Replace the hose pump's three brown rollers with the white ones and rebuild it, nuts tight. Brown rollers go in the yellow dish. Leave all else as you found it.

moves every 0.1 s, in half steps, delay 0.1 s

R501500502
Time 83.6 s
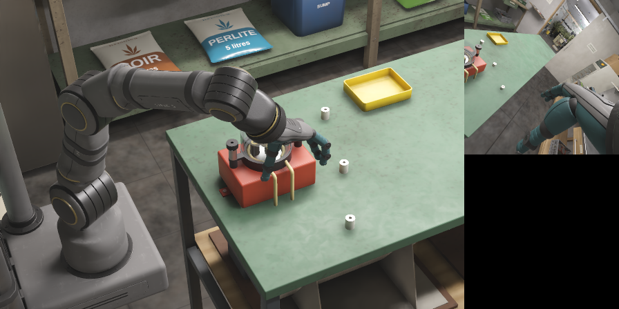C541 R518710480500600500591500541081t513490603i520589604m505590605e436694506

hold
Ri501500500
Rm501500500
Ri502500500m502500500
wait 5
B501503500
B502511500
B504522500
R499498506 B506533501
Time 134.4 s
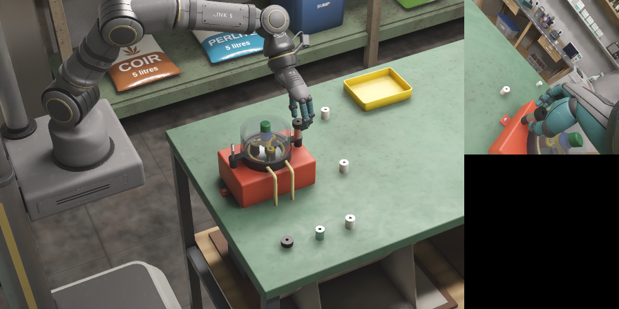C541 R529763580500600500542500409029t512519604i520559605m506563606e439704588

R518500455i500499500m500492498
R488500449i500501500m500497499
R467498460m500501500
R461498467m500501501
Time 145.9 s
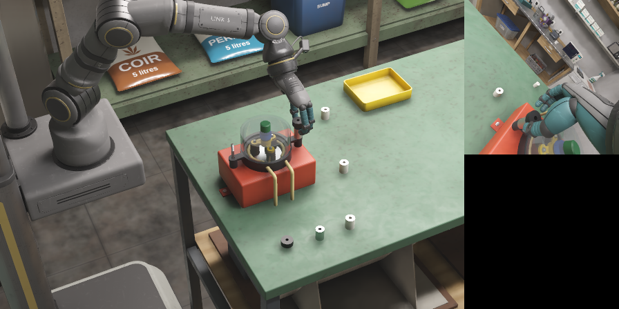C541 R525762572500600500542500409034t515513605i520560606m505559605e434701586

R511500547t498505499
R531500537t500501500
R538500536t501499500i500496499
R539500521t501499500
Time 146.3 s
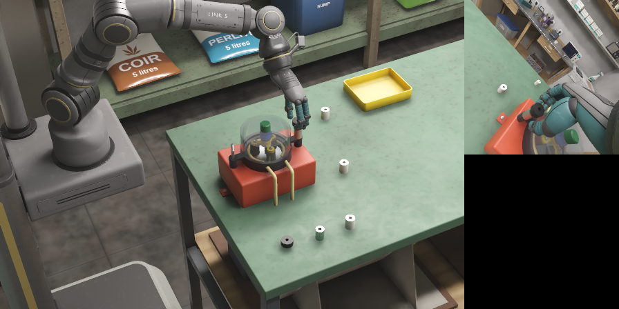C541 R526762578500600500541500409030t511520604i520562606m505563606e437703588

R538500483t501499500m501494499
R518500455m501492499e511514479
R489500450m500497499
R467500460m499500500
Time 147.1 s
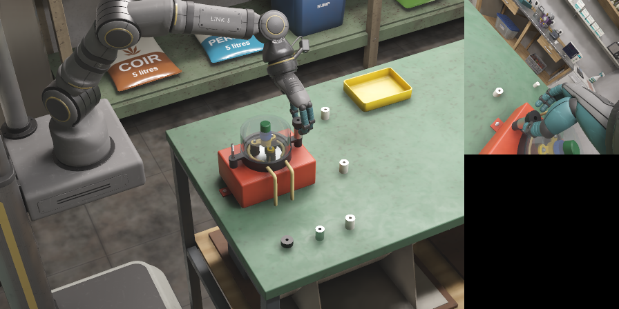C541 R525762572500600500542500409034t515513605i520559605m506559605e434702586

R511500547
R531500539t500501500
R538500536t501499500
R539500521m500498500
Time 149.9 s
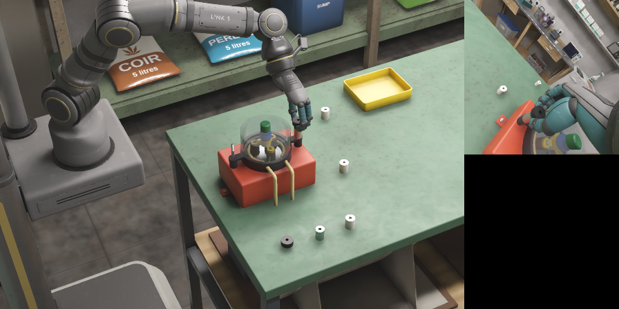C541 R526763576500600500542500409019t513524604i520555605m505555605e436702586

Rm500497499
hold
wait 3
R501498502500494500500
R501496502500488500500
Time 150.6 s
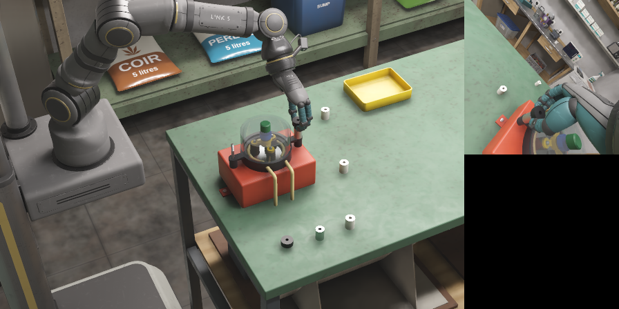C541 R526763576500600500542500409019t513524604i520555605m506555605e436702586

R501492502500482500500
R500490500500480500500
hold
R500494500500492500500
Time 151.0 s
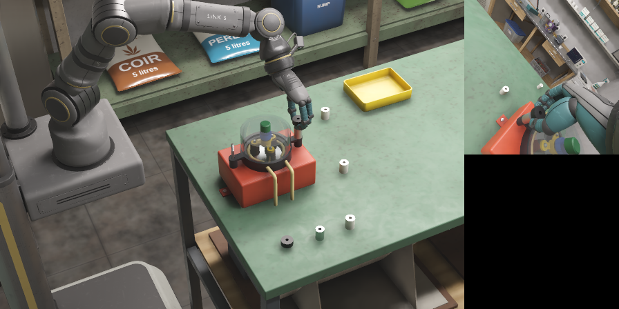C541 R526762576500600500551500414019t512524604i520555605m506555605e434701586

hold
hold
hold
R500480500
R502464499
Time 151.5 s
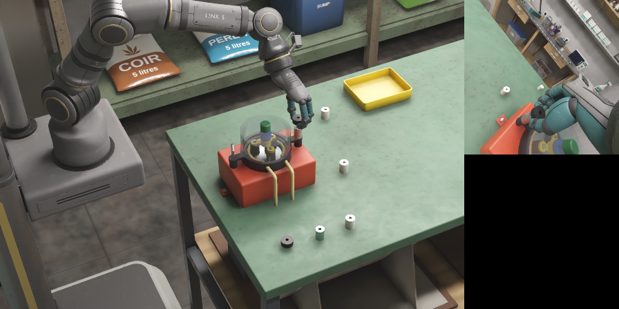C541 R526761576500600500552500415019t512524604i520555605m506555605e433701586

R508456491500496500500
R520466480500494500500
R538498461500492500500
R554532443500492500500
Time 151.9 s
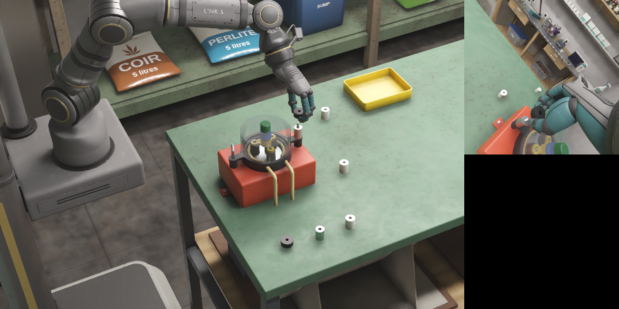C541 R528755574500600500554500416019t512524604i520555605m506555605e434702585

R567564430500492500500
R574582422500492500500e565568460
R576594421499492498500e567578458
R573602421499492498500
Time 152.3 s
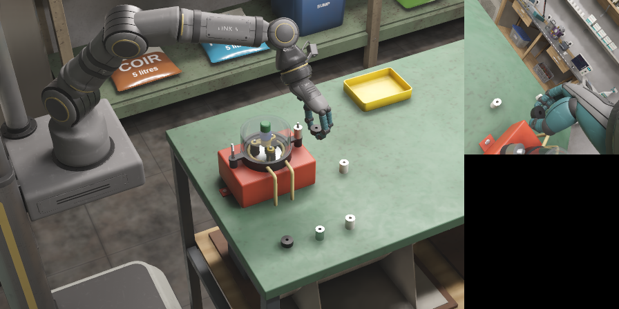C541 R540767562499600500558501418019t512524604i520555605m506555605e444711579

R570606423499492498500t502507498
R564608430499492498500
R554602443499492498500
R540590457499492498500
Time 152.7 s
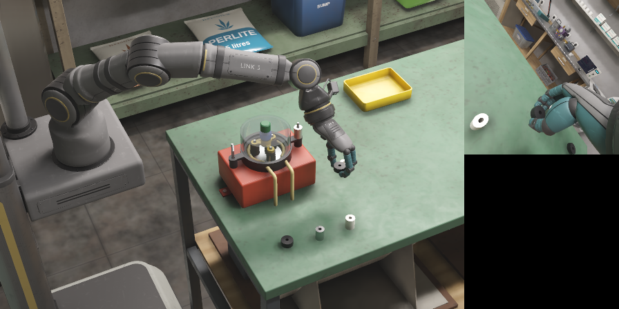C541 R549782552499600500561501421019t513524604i521555605m506555605e454726575

R525572473
R513552487
R506530495
Rt500506499
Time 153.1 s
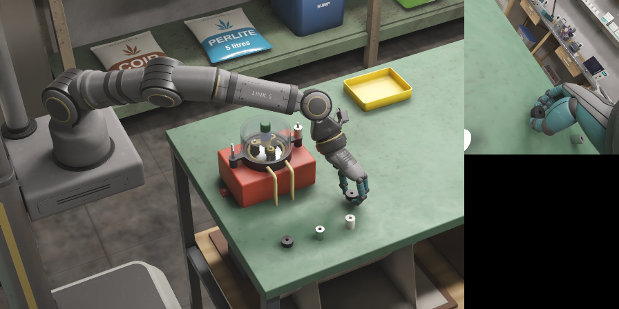C541 R553793547500600500563500423019t514524604i521555605m506555605e458734575

hold
hold
Rt500505499i499498500m500498500
Rt500502500i500499500m500499500
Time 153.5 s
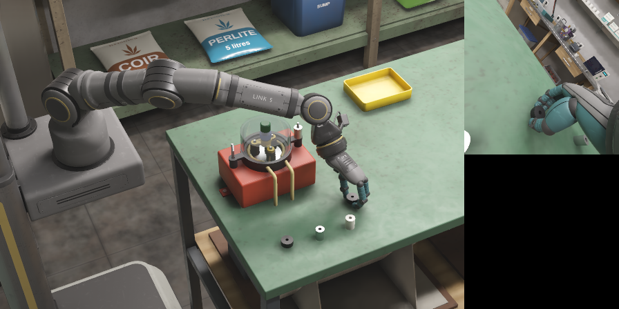C541 R553794547500600500563500423019t513524604i520556605m506555605e458734575

Rt500499500i500501500m500501500
hold
Rt500498500i500502500m500502500
Rt500497500i500503500m500503500
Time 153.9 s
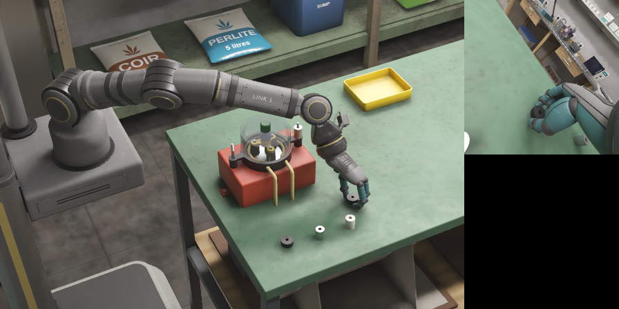C541 R553794547500600500563500423021t514523604i521557605m506557605e458734575

Rt500495500i500504500m500504500
Rt500494500i500504500m500504500
Ri500504500m500504500
Rt500495500
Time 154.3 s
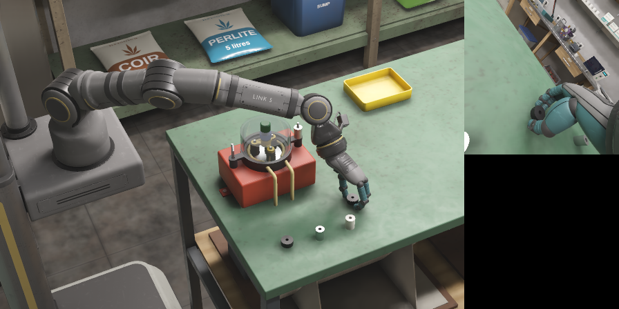C541 R553794547500600500563500423028t514520604i520560605m506561605e458734575

R500500503i500503500
R500484503
R500464503t499500501i500499501m500499501
R493434508500504500500t499502500i499499500m500499500
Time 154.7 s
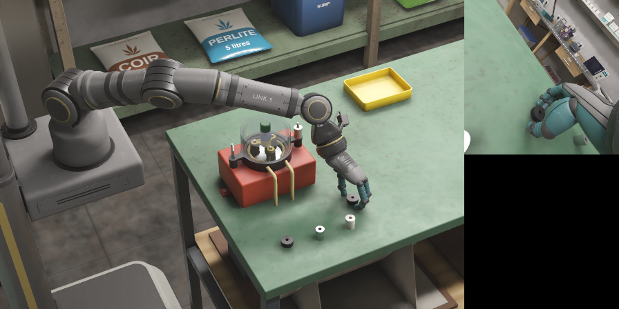C541 R553792547500600500563500423033t513516604i520562605m506562605e457733575

R483414518500508500500t500507499i499497499m500497499
R467402536500512500500t500503500i500497500m500497500
R450398554500514500500t500502500i500498500m500498500e455416514
R436400565500516500500t499499501i500500501
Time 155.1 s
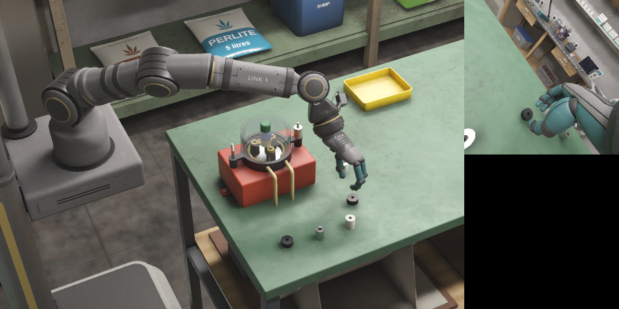C541 R549778552501600500559500419026t513521604i520559605m505559605e453724577

R428406574501516502500t500501500i500499500m500499500
R423412580501516502500t500506499i500497499m500497499
R421420584501516502500t500500501i500499500m500499500
R421432584501516502500t500499500
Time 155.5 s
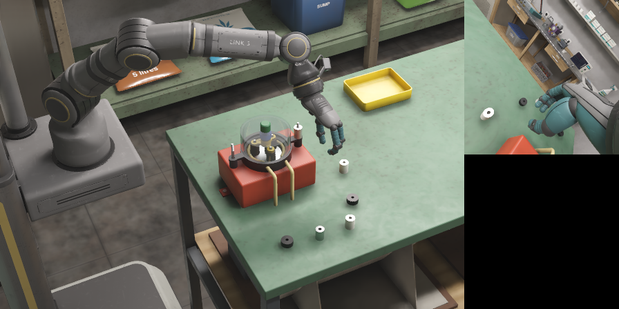C541 R538763564501600500552500414021t513523604i520557605m505557605e443709581

R426448578501516502500
R442476563500516503500
R459506545500514503500t500499500
R478538524500510500500
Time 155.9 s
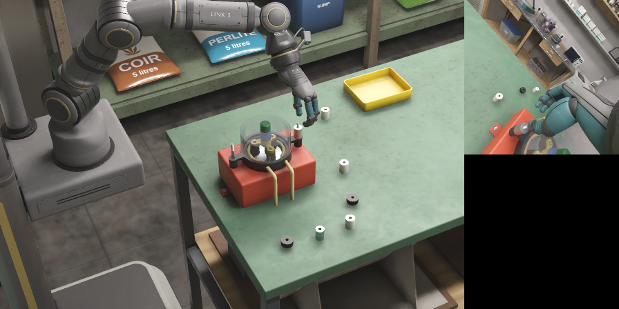C541 R527758575500600500544500410024t513521604i520558605m505558605e436702587

R489556511500506500500e505504496
R496562505
R498554501
R500536500
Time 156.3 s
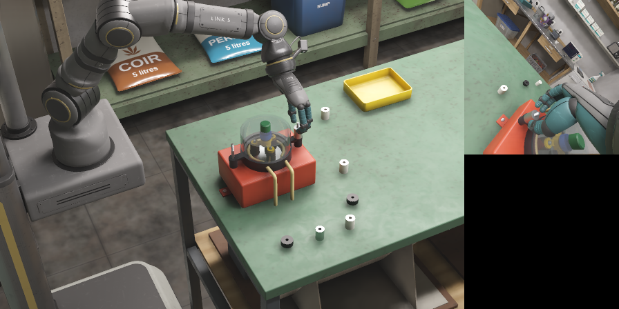C541 R526767576500600500542500409025t513521604i520558606m505558605e437703586

hold
hold
Rt500502500i500497500m500498500
Rt500504500i500494500m500496500
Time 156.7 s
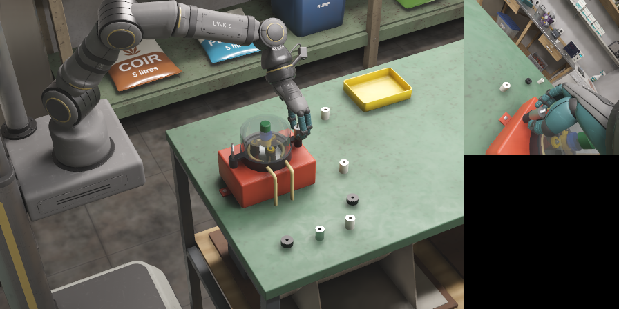C541 R526769576500600500542500409023t513521604i520557606m505557605e437703586

Rt500504500m500496500
Rt500504500i500494500m500496500
Rt500503500i500494500m500496500
Rt500503500i500494499m500495500
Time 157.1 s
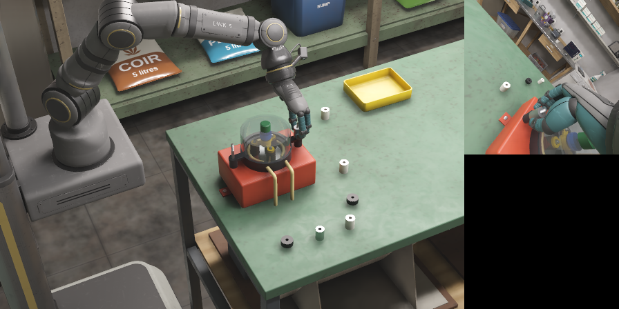C541 R526769576500600500542500409013t513525604i520551606m506552605e437703586

Rt500504500i500499499m500499500
Rt500503499i499497499m500499499
Rt500507497i499495498m500497498
Rt501510497i499492498m499495498
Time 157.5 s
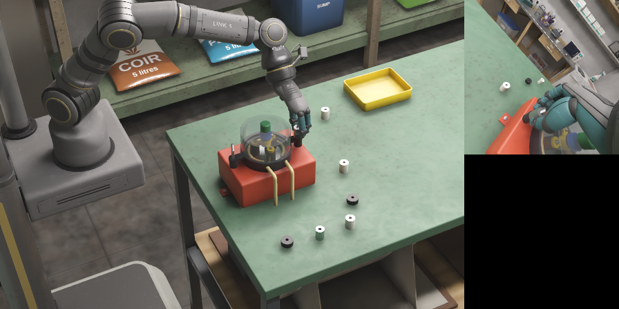C541 R526769576500600500542500409011t513527604i520550605m506552605e437703586

hold
Rm499494498
hold
Rt501509497m500495498
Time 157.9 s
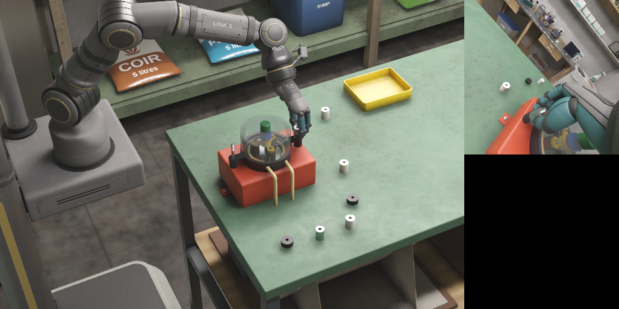C541 R526769576500600500542500409010t513527604i521549606m505551605e437703586

R501500502
hold
hold
R500480500
R500460500
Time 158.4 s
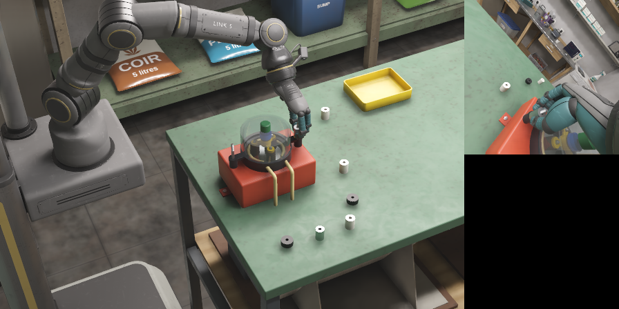C541 R526768576500600500542500409010t513527604i521549606m505551605e437704586

R500436500
R500426500
R504434502500492500500
R510452503500482500500
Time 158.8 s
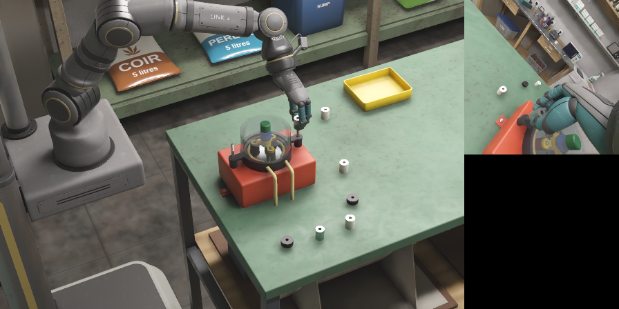C541 R526759576500600500542500409010t513527604i521549606m505551605e435702587

R526478505500470500500
R546502510500462500500
R568532513500456500500
R585558518500454500500
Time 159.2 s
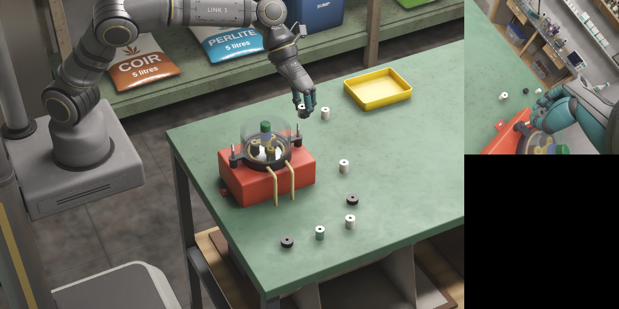C541 R531756577500600500556500417010t513527604i521549606m505551605e437704586

R596578519500454500500e570562479
R600590521500456500500e575576482
R598600522500456500500e576586487
R593604522502456499500
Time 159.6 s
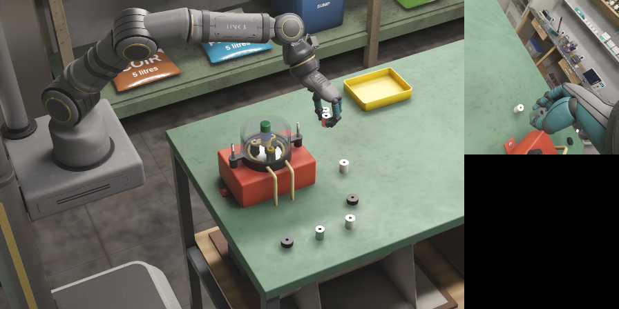C541 R546768580499600500575501434010t513527604i521549606m505551605e449715583

R583606519500456497500
R571600516500456497500
R551582511499462498500
R531562507499470498500
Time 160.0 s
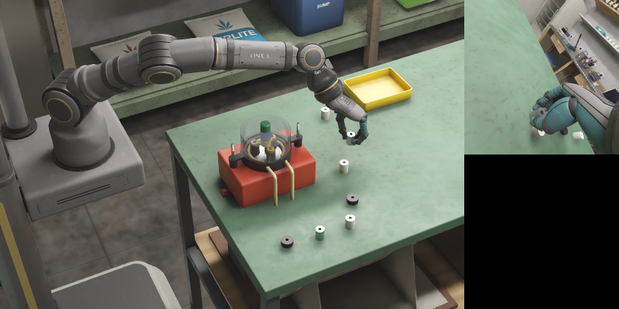C541 R560786583499600500590501456010t513527604i521549606m505551605e458728582

R515544503499480498500
R506532501502488499500
R503520500502494499500
hold
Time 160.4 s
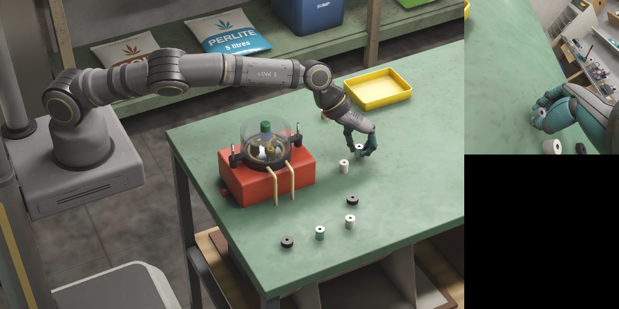C541 R561792584500600500593500465010t513527604i521549606m505551605e459732581

hold
hold
hold
hold
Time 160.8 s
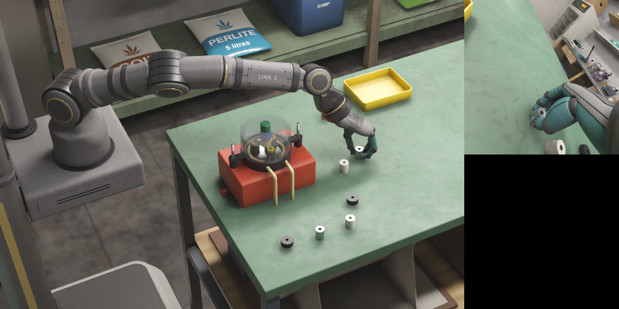C541 R562792584500600500594500465010t513527604i521549606m505551605e459732581

hold
R500502500
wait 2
Rt501505499i499497499m500498499
Rt500501500i500501500m500500501
Rt500499500m500501500
Rt500498500i500502500m500502500
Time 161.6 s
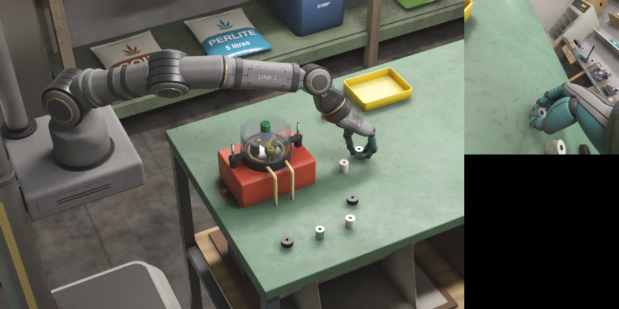C541 R562793584500600500594500465013t512526604i521550606m505552605e459732581

Rt500498500i500502500m500502500
Rt500497500i500503500m500503500
Ri500505500m500503500
Rt500499500i500505500
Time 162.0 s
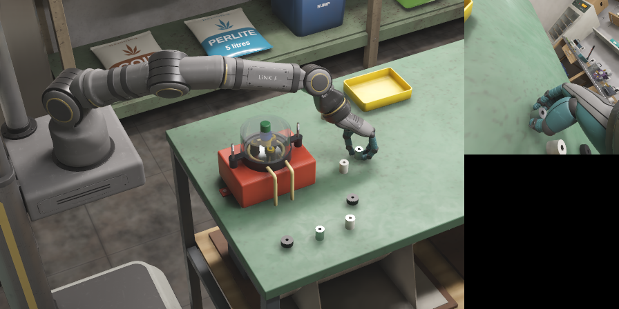C541 R562793584500600500594500465019t512523604i521553606m505555605e459732581

Ri499504500
Rm500501500
R500488500
R498468501t500499500
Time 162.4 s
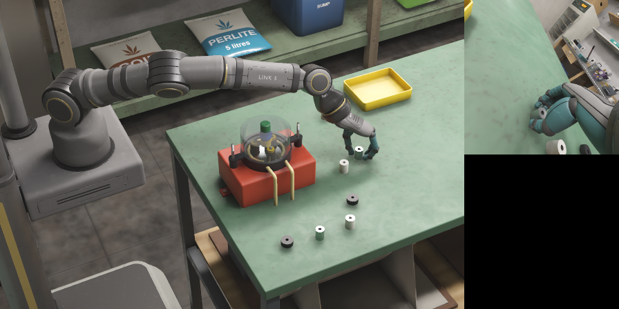C541 R562792584500600500594500465021t512523604i520557606m505556605e459732581

R492440499500502500500t500495500i500504500m500504500
R478414494500508500500
R456396486500512500500e458430485
R430392478500514500500
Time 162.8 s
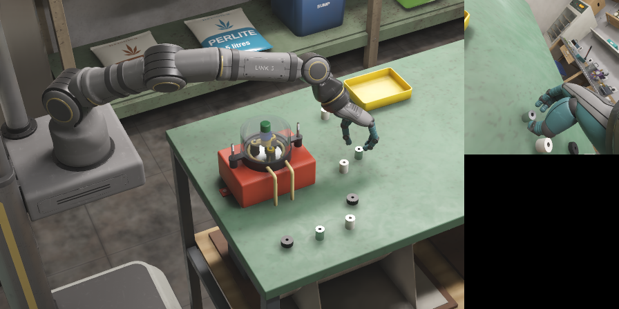C541 R559781583500600500592500462029t512518604i520560606m505560605e456725581

R408394473500514500500
R391402468498514501500
R382410465500514503500
R378416463500514503500
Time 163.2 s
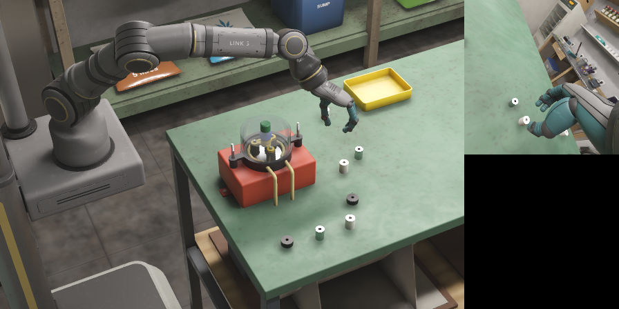C541 R541763578501600500589499454030t512518604i520561606m505560605e441709578

R375422463500514503500
R371428464501516502500
R371442464501516502500
R375458466500518503500
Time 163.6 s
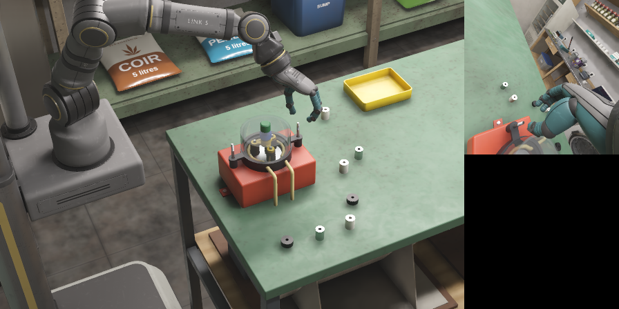C541 R523753572501600500585499448030t512518604i520561606m505560605e421696583

R397484471500518503500
R428516480500516503500
R460538488
R484550492500506500500
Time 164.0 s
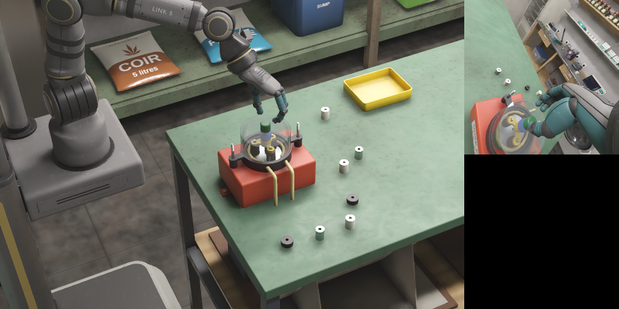C541 R509754568500600500580500440030t512518604i520561606m505560605e410692594

R495544496
R499528498
R500514500
hold
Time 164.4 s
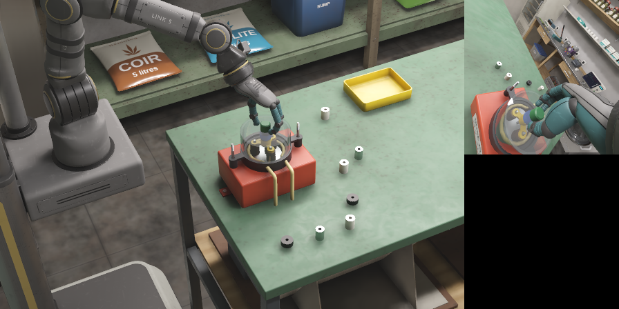C541 R508758568501600500580500440030t512518604i520561606m505560605e410692593

Rt501505500i500494500m500495500
hold
Rm500495500
Rt500504500i500493499m500495500
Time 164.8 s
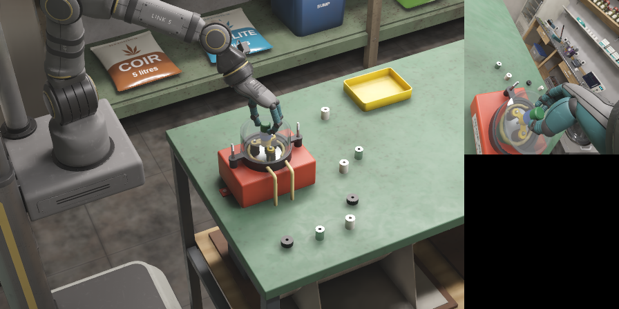C541 R508758568501600500580499439022t513522604i520557606m505555605e410692593

Rt500503500i500493499m500495500
Ri500493500m501500500
Rt500499500i500499500m500499500
Rt500506499i499497499m500497499
Rt501512497i499495498m500493498
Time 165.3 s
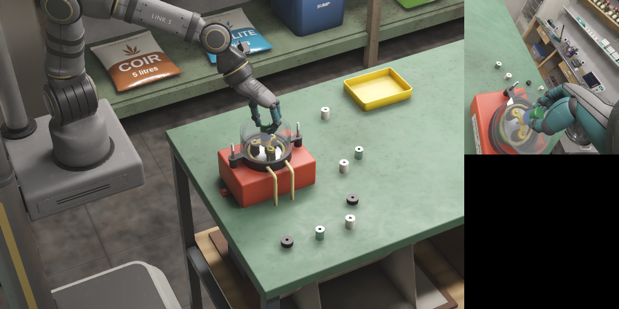C541 R508758568501600500580499439016t513524604i520553606m505553605e410692593

Rt501516495i498492497m500492496
hold
Rt501515495i498491497m499491496
Rm499491497
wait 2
R501482502
R501460502
R501432502
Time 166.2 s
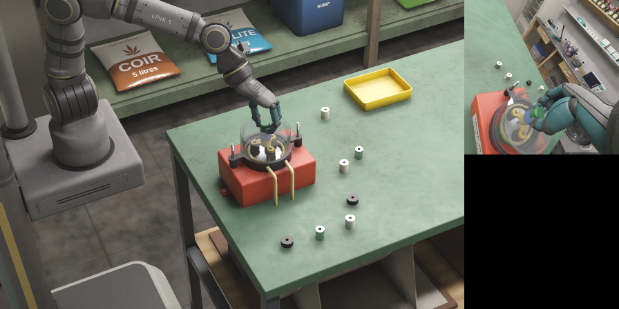C541 R508756568500600500580500440015t512525604i520552605m504552605e410692594

R500414503
R502412516
R503420536
R506444574
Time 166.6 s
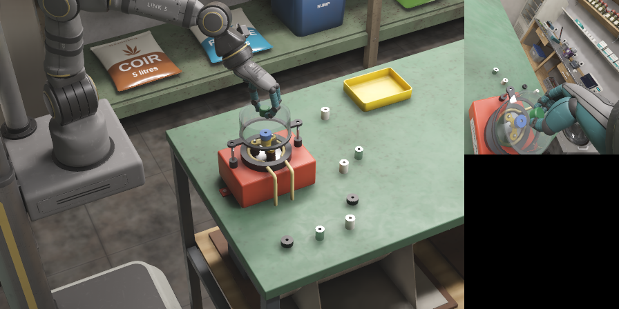C541 R508745569500600500580500440015t513525604i520552605m504552605e408691597

R508470605
R508500628
R509524635
R509548632e528504478
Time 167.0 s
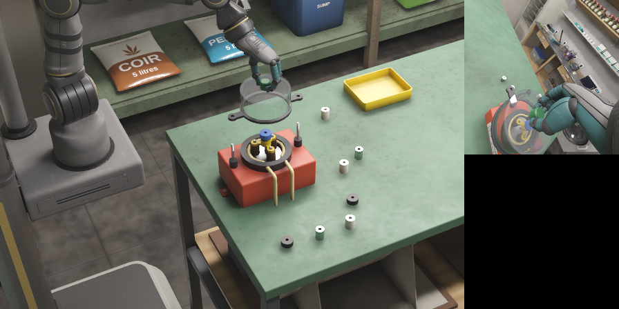C541 R509741588500600500580500440015t513525604i520552605m504552605e408691598

R508568625501500502500e545508463
R507586611
R508602598
R507618581502500499500
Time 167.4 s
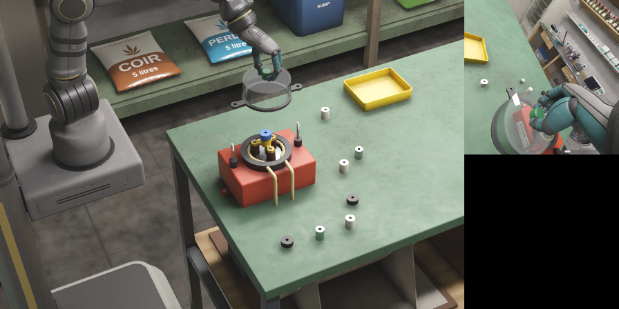C541 R511753607499600500580500439015t513525604i520552605m504552605e416693592

R505626562
R502622542
R501608524e559528487
R500582513e544522488
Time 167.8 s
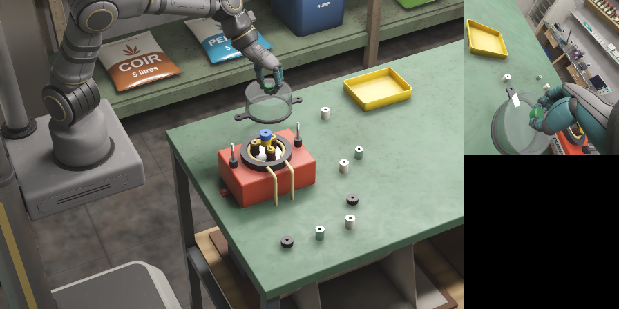C541 R511773615500600500580500439015t513525604i520552605m504552605e427697589

R501556504
R500532503
hold
hold
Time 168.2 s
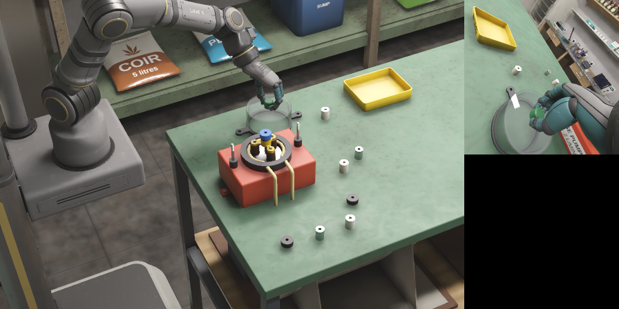C541 R511780616500600500580500439015t513525604i520552605m504552605e431699588

hold
hold
R502500499
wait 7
Rt501511497i499494498m500495498
Rt500503499i500498499m500498499
Rt500499500i500501500m500501500
Rt500499500i500501500m500501500
Rt500498500i500502500m500502500
Rt500498500i500503500m500503500
